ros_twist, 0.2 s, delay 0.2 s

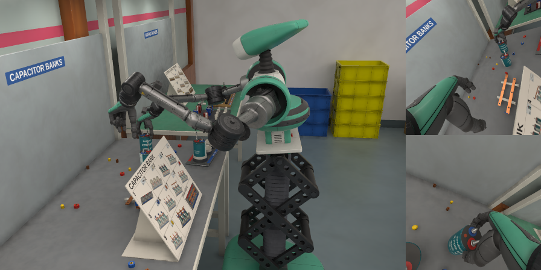R 635 -78 134, 1 1 -100, 91 -41 1, 57, tips 15 11 124, 24 83 126, 7 83 125, -10 43 56, -22 42 51. L 520 419 344, 0 -1 -100, -76 65 -1, 73, tips 15 -3 125, 24 -91 126, 6 -91 126, -10 -40 66, -21 -39 59. Base. Camera 39 1565 784, 17 -92 -36, -99 -17 -3

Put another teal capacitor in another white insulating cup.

right_twist: {linear: {x: -0.080, y: -0.050, z: 0.032}, angular: {x: -0.01, y: -0.01, z: 0.70}}
right_gripper: {position: 0.042}
right_thumb: {thumb_x: 0.000, thumb_y: 0.000, thumb_z: 0.000}
right_index: {index_x: 0.000, index_y: 0.000, index_z: 0.000}
right_middle: {middle_x: 0.000, middle_y: 0.000, middle_z: 0.000}
right_ring: {ring_x: 0.000, ring_y: 0.000, ring_z: 0.000}
right_little: {little_x: 0.000, little_y: 0.000, little_z: 0.000}
left_twist: {linear: {x: 0.000, y: 0.000, z: 0.000}, angular: {x: 0.00, y: 0.00, z: 0.00}}
left_gripper: {position: 0.073}
left_thumb: {thumb_x: 0.000, thumb_y: 0.000, thumb_z: 0.000}
left_index: {index_x: 0.000, index_y: 0.000, index_z: 0.000}
left_middle: {middle_x: 0.000, middle_y: 0.000, middle_z: 0.000}
left_ring: {ring_x: 0.000, ring_y: 0.000, ring_z: 0.000}
left_little: {little_x: 0.000, little_y: 0.000, little_z: 0.000}
cmd_vel: {linear: {x: 0.000, y: 0.000}, angular: {z: 0.00}}
